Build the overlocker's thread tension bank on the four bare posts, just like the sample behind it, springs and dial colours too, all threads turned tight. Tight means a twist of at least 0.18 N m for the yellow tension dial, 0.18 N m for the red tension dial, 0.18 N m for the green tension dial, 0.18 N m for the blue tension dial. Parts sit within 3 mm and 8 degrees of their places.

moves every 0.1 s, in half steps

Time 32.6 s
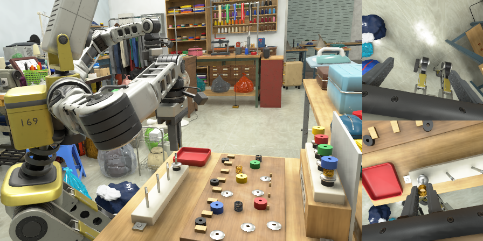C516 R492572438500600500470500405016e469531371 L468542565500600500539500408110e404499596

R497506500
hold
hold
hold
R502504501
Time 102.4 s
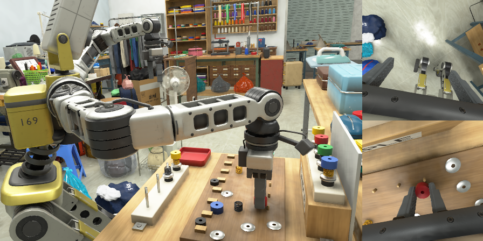C516 R538586393500600500470500405025e469536371 L468542565500600500539500408110e404499596

R488436508500488500500
R470420517500478500500
R446430530500470500500
R427454543500462500500
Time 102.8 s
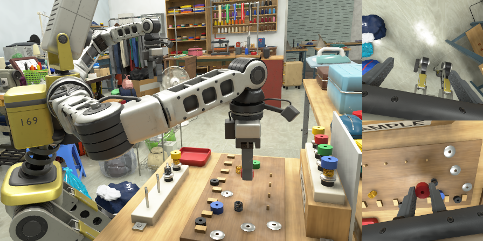C516 R530572398501600500488500401025e467535369 L468542565500600500539500408110e404499596

R416478550502456501500
R409492552500454503500
R408500553500454503500
R407502555502454501500e470518485 Le500500500
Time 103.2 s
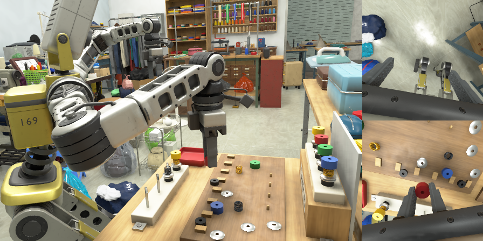C516 R510570409501600499522499402025e459538365 L468542565500600500539500408110e404499596

R407502555502456501500
R409502554502460501500
R419506547500468503500
R432508540500478503500
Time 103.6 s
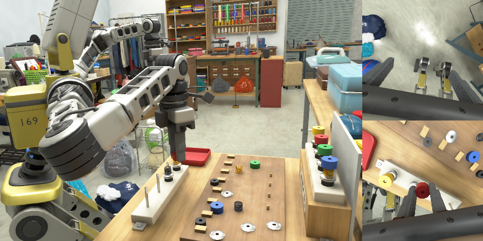C516 R492570419501600500547499412025e454541363 L468542565500600500539500408110e404499596

R453510528500486503500
R472512518
R487512510
R495510503
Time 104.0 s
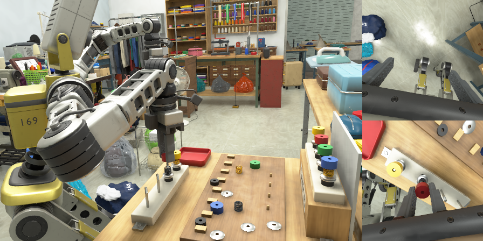C516 R487573423500600500550500414025e454541363 L468542565500600500539500408110e404499596

R500506500
hold
hold
hold
R500504500
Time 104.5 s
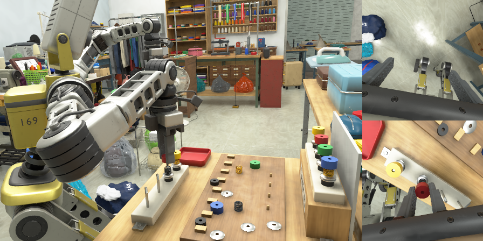C516 R487573423500600500550500414025e453541363 L468542565500600500539500408110e404499596

R500508500
R498508499
R500508500
R500510500
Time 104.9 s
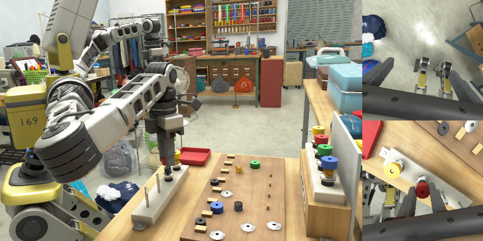C516 R487575423500600500550500414025e452541363 L468542565500600500539500408110e404499596

R500510500
R500508500
R500506500
hold
hold
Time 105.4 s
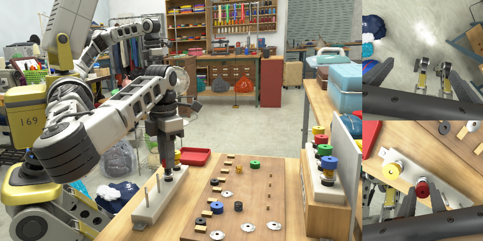C516 R487576423500600500550500414025e452541363 L468542565500600500539500408110e404499596

R500504500500546500500
R500504500500590500500
R500504500500608500500e500506503
R500504500500612500500
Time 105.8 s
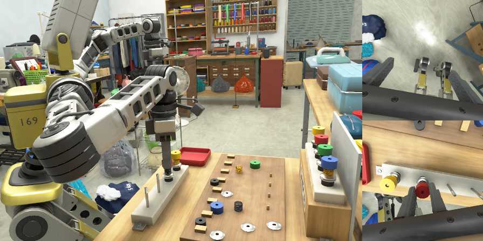C516 R487576423500600500500500400025e452542363 L468542565500600500539500408110e404499596

R501502498500612500500
R501502498500610500500
R501502498500612500500
R501502498500612500500
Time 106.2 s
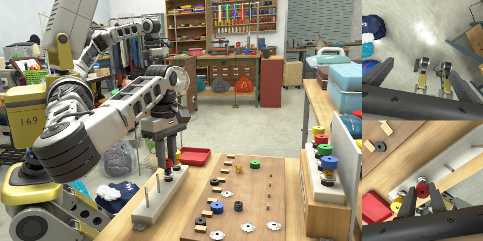C516 R487577423500600500427500432025e452541363 L468542565500600500539500408110e404499596

R501502498500612500500
R501502498500612500500e499508502
R501502498500612500500
R501502498500612500500
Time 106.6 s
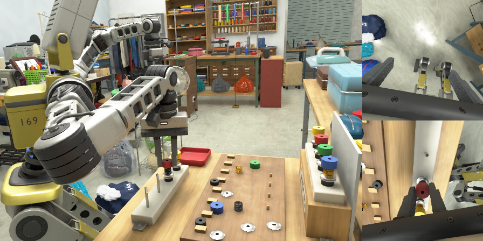C516 R487577423500600500400500507025e452542363 L468542565500600500539500408110e404499596

R500502497500612500500
R498502499500610500500
R498502499500610500500
R498502499500612500500
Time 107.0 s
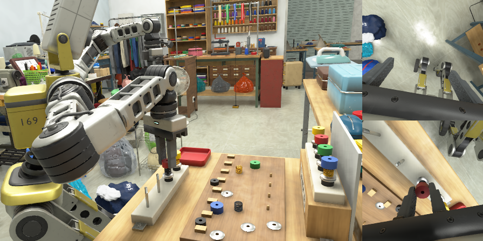C516 R487577423500600500437500578025e451541362 L468542565500600500539500408110e404499596

R498502499499612502500
R498502499499612502500e502504501
R498502499500612500500
R498502499500610500500
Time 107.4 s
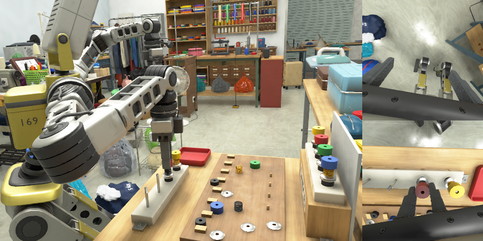C516 R487577423501600500515500599025e452541362 L468542565500600500539500408110e404499596

R498502499499610502500
R498502499500610500500
R500502500500610500500
R500502500502612501500e499504502
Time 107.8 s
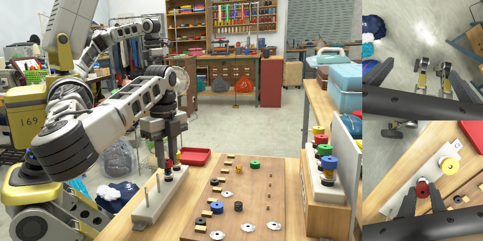C516 R487577423501600500582500557025e451540362 L468542565500600500539500408110e404499596

R500502500502612501500
R500502500500596500510
R500502500499518502500
R500500500499434502500
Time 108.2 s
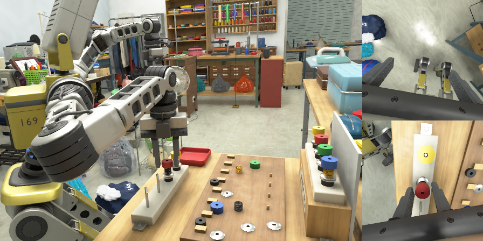C516 R487577423500600500600500505035e452540362 L468542565500600500539500408110e404499596

R500500500500396500500
R500500500500388500500e497506500
R500500500500388500500
R500500500500388500500
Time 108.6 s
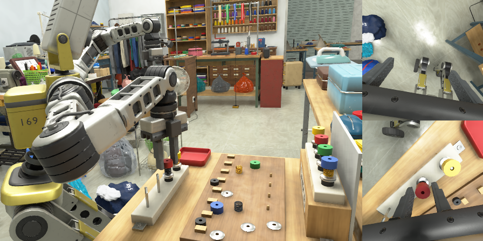C516 R487577423500600500573500569035e452541362 L468542565500600500539500408110e404499596

R500500500500388500500
R500500500500388500500
R500500500500388500500e500506503
R500500500500388500500
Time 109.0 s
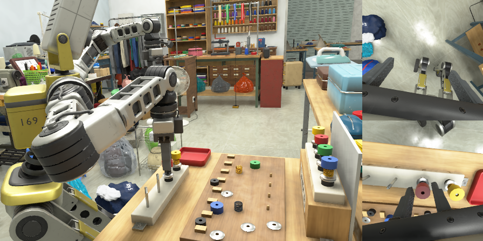C516 R487577423500600500487500599035e452541362 L468542565500600500539500408110e404499596

R500500500500388500500
R500500500500388500500
R500500500500388500500
R500500500500388500500
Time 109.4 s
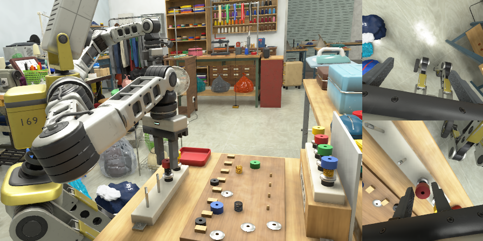C516 R487577423500600500418500557035e452541362 L468542565500600500539500408110e404499596

R500500500500388500500e502506504
R500500500500390500500
R500500500500390500500
R500500500500388500500
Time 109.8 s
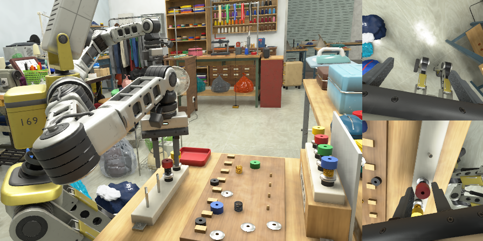C516 R487577422500600500403500478035e452542362 L468542565500600500539500408110e404499596

R500500500500388500500
R500500500500388500500
R500500500500388500500e502504504
R500500500500388500500
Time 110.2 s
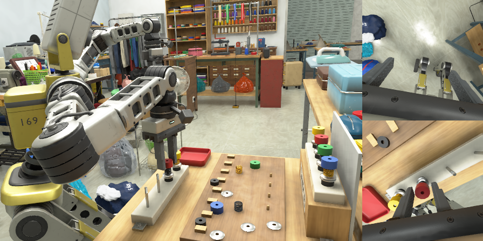C516 R487577423500600500452500412035e452542362 L468542565500600500539500408110e404499596

R500500500500388500500
R500500500499388502500
R500500500500388500500
R500500500500404500465
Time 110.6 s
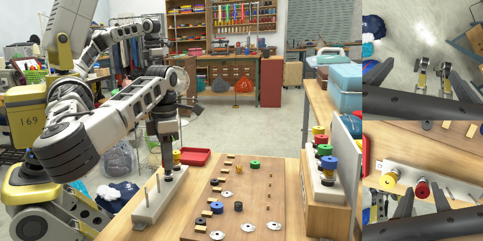C516 R487577423500600500533500406035e452541362 L468542565500600500539500408110e404499596

R500500500500482500500e502506501
R500500500500564500500
R500500500500604500500
R500500500500612500500
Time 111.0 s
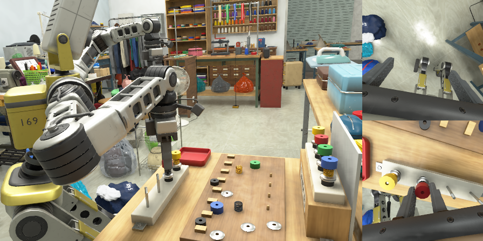C516 R487577423500600500508500400027e452542362 L468542565500600500539500408110e404499596

R501500498500612500500
R501500498500612500500
R501500498500612500500e500504503
R501500498500612500500
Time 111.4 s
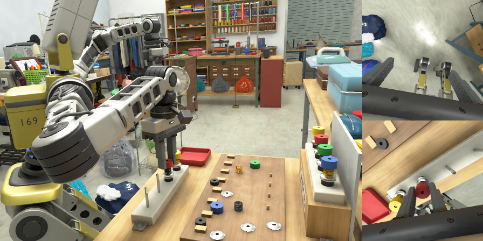C516 R487577423500600500440500420027e452541362 L468542565500600500539500408110e404499596

R501500498500612500500
R501500498500612500500
R501500498500612500500
R500500497500612500500
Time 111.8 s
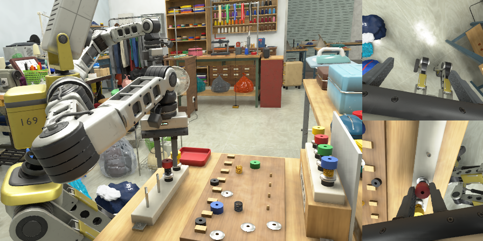C516 R487577423500600500400500491027e452541362 L468542565500600500539500408110e404499596

R500500497500612500500e499504502
R500500497500612500500
R498498499500612500500
R498498499500612500500
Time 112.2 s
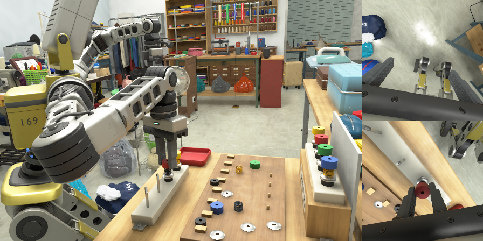C516 R487577423500600500427500568027e452541362 L468542565500600500539500408110e404499596

R498498499500612500500
R498498499500612500500e500504503
R498498499500612500500
R498498499500612500500
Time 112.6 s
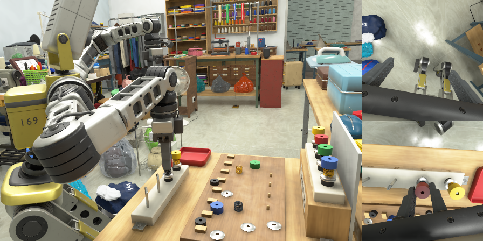C516 R487577423500600500502500600027e452541362 L468542565500600500539500408110e404499596

R498498499500612500500
R498498499500612500500
R500498500500612500500
R500498500500612500500e500506503
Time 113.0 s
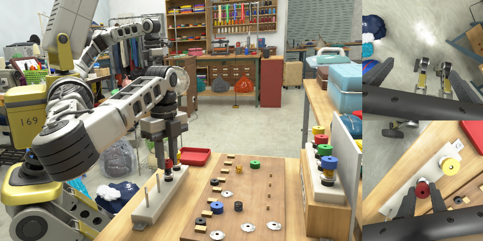C516 R487577423500600500576500566027e452540362 L468542565500600500539500408110e404499596

R500498500501612498500
R500498500501604498500
R500498500500566500500
R500498500500524500500
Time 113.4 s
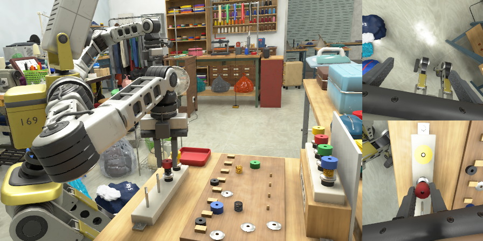C516 R487577423500600500600500492027e452541362 L468542565500600500539500408110e404499596

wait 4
R500496500
hold
hold
R500496500500454500510
R500496500500408500508
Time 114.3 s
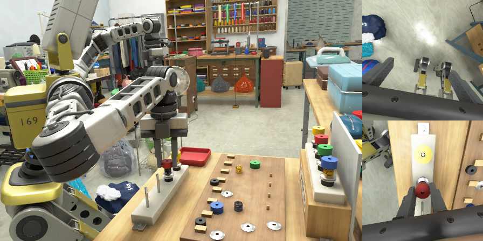C516 R487577423500600500600500503027e452541362 L468542565500600500539500408110e404499596

R500496500500390500500
R500500500500388500500
R500500500500388500500e500508503
R498500499500388500500
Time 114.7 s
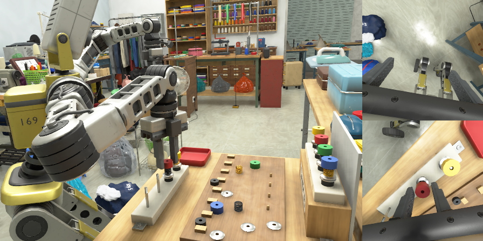C516 R487577423500600500573500569035e452541362 L468542565500600500539500408110e404499596

R500500500500388500500
R500502500500388500500
R500500500500388500500
R500500500500388500500
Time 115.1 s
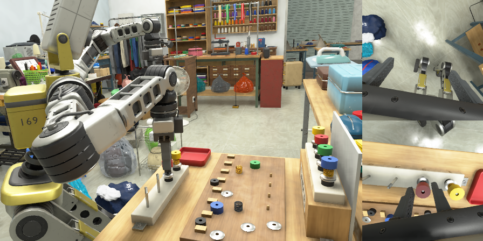C516 R487577422500600500487500599035e452541362 L468542565500600500539500408110e404499596

R500500500500388500500
R500500500500388500500e502506504
R500500500500388500500
R500500500500388500500
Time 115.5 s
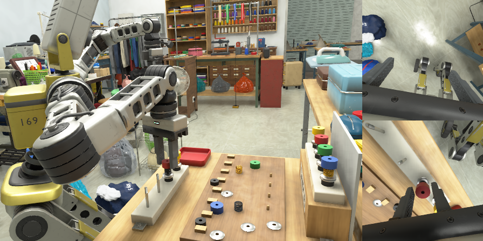C516 R487577422500600500418500557035e452541362 L468542565500600500539500408110e404499596

R500500500500388500500
R500500500500388500500
R500500500500388500500
R500500500500388500500e502506504
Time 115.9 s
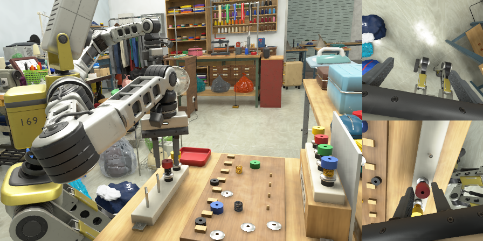C516 R487577422500600500403500477035e451541362 L468542565500600500539500408110e404499596

R500500500500390500500
R500500500500390500500
R500500500500388500500
R500500500500388500500
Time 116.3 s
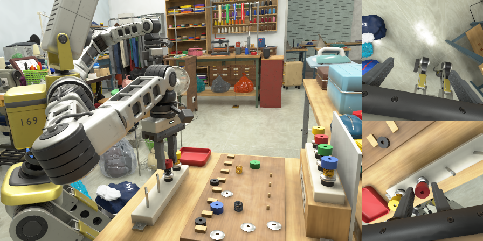C516 R487577422500600500452500412035e452542362 L468542565500600500539500408110e404499596

R500500500500388500500
R500500500500388500500e502504501
R500500500500388500500
R500500500500404500465
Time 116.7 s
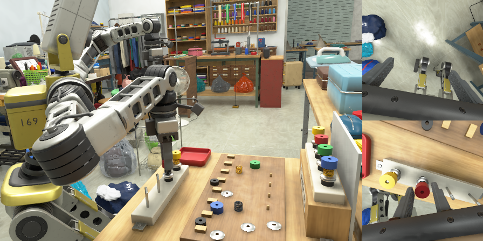C516 R487577422500600500533500406035e452542362 L468542565500600500539500408110e404499596

R500500500500482500500
R500500500500564500500
R500500500497604500500
R501500498499612502500e502502501
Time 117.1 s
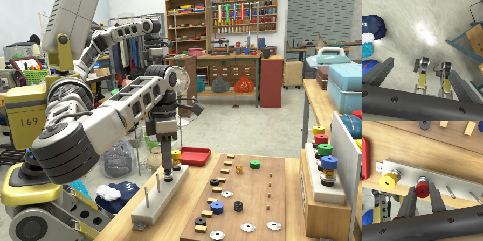C516 R487577423500600500508500400025e452541362 L468542565500600500539500408110e404499596

R501500498500612500500
R501500498498612499500
R501500498500612500500
R501500498500612500500
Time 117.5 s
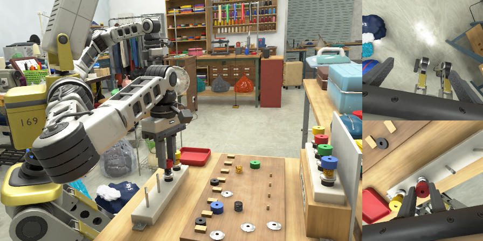C516 R487577423500600500432500427025e452541362 L468542565500600500539500408110e404499596

R501500498500612500500e502504501 Le502500501
R500500497500612500500
R500500497500612500500
R500500497500612500500
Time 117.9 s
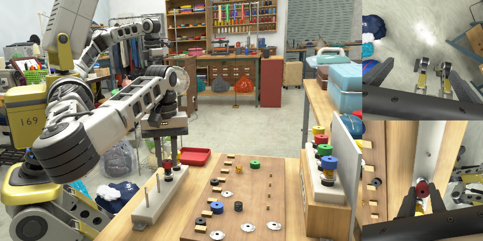C516 R487577423500600500400500491025e452541362 L468542565500600500539500408110e404499596

R500500497500612500500
R500500497499612502500
R500500497499612502500e500502500
R498500499499612502500
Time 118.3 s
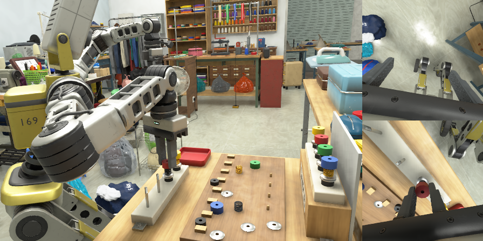C516 R487577423501600500434500576025e452541362 L468542565500600500539500408110e404499596

R498498499499612502500
R498498499500612500500
R498498499500612500500e500504503
R498498499502612501500
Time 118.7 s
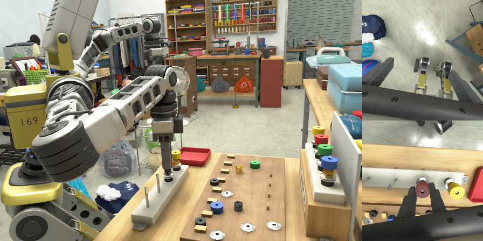C516 R487577423501600500512500599025e452541362 L468542565500600500539500408110e404499596

R498498499502612501500
R498498499502612501500
R498498499502612501500
R498498499502612501500
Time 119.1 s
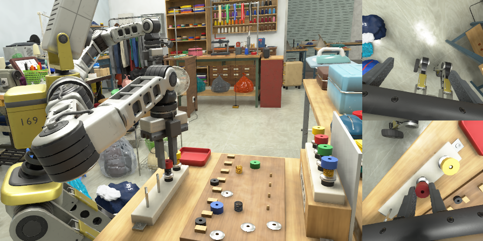C516 R487577422500600500576500566025e451540362 L468542565500600500539500408110e404499596

R500498500500612500500e502504501
R500498500500598500510
R500498500500520500500
R500500500500436500500
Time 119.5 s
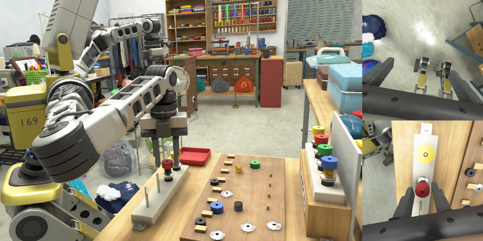C516 R487577422500600500600500505035e452541362 L468542565500600500539500408110e404499596

R500500500500396500500
R500500500500388500500
R499500502500388500500
R500500500500388500500e502506501
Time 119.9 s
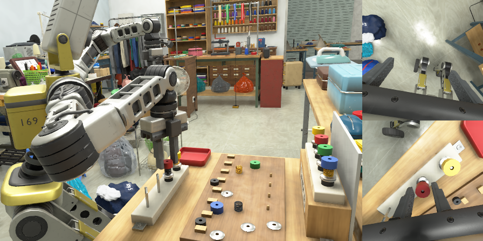C516 R487577422500600500573500568035e451540362 L468542565500600500539500408110e404499596

R500500500500388500500
R500500500500388500500
R500500500500388500500
R500500500500388500500
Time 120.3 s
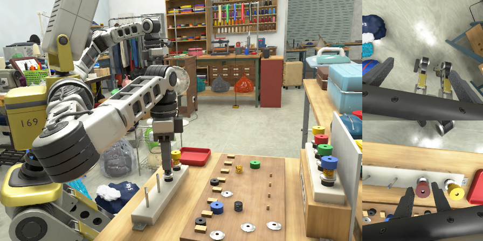C516 R487577422500600500498500600035e452541362 L468542565500600500539500408110e404500596

R500500500500388500500
R500500500500388500500e502506501 Le502500501
R500500500500388500500 Le499494502
R500500500500388500500
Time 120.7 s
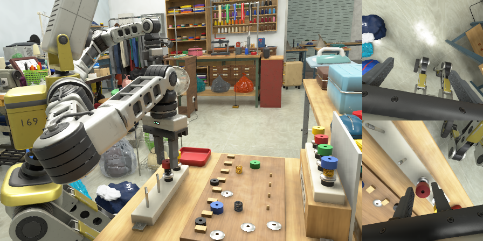C516 R487576423500600500418500557035e452541362 L468542565500600500540500408110e404499596

R498502499500388500500
R500500500500388500500e498504499
R500500500500388500500
R500500500500388500500
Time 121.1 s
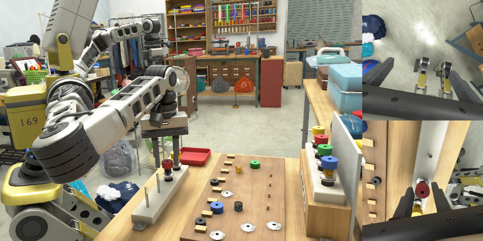C516 R487577422500600500403500477035e452541362 L468542565500600500540500408110e404499596

R500500500500388500500
R500500500500388500500e503506503 Le499500502
R500500500500388500500
R500500500500388500500
